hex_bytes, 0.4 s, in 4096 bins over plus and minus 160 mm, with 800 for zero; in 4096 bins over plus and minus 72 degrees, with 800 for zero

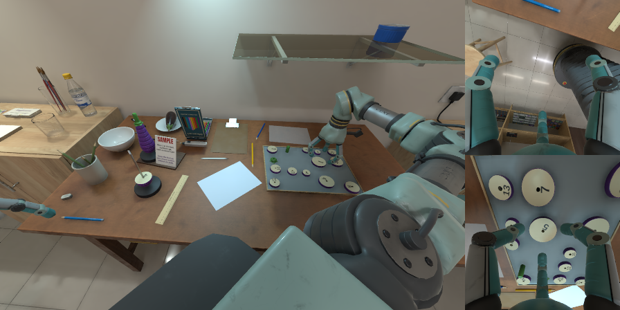R 377 493 527, 0 100 1, -57 0 -82, 66, tips 0 -41 146, 35 21 146, -36 20 146. L -451 338 127, 0 100 0, 75 0 66, 142, tips 0 82 147, 71 -41 147, -71 -41 147. Base. Head -41 43. Camera 549, 0 69 73, 100 0 0

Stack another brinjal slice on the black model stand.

7E68208C880080080091F8008348007DC7EC7FF81F7F07FF800800800800800800000800800800800800800800800800800800800800800
